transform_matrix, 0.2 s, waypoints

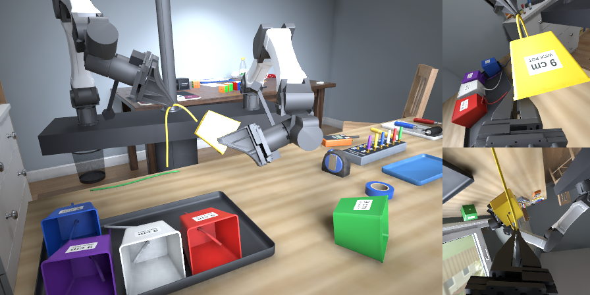R 416 -62 225, 8 91 -40, -88 25 40, 2. L 494 49 141, -13 -93 -34, -90 26 -36, 1. Camera 1145 -143 364, -90 26 -34, 29 96 -3
right matrix: -0.461 -0.884 0.077 0.416 -0.327 0.250 0.912 -0.062 -0.825 0.396 -0.404 0.225; gripper: 0.002
left matrix: -0.418 -0.898 -0.134 0.494 -0.253 0.257 -0.933 0.049 0.872 -0.356 -0.335 0.141; gripper: 0.001

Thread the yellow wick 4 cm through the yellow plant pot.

right matrix: -0.458 -0.885 0.078 0.416 -0.326 0.249 0.912 -0.061 -0.827 0.393 -0.403 0.223; gripper: 0.000
left matrix: -0.418 -0.899 -0.133 0.494 -0.254 0.256 -0.933 0.050 0.872 -0.356 -0.335 0.141; gripper: 0.000
